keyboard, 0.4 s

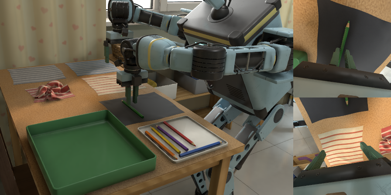R -102 362 1254, 0 100 -1, -85 -1 -53, 110. L -35 467 1042, 1 100 0, 86 0 52, 18. Base. Camera 506, 2 40 92, 100 -5 0

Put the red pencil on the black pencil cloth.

L> d9 r17 s10 z3
